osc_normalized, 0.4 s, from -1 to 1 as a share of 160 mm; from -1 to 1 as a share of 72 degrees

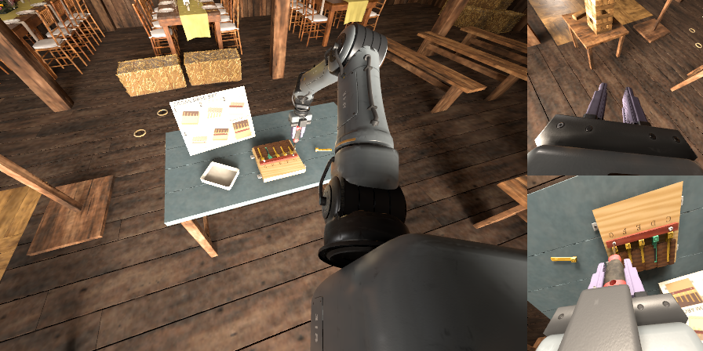R 137 -818 196, 1 0 -100, 92 38 1, 33. L 336 725 170, 76 -21 -62, -27 -96 0, 30. Head -80 53. Camera 173 -73 820, 11 -59 -80, -98 -18 0

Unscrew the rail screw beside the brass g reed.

[-0.013, -0.007, 0.000, -0.003, 0.000, 0.689, 0.99, 0.000, 0.000, 0.000, 0.000, 0.000, 0.000, 0.35, 0.000, 0.000]
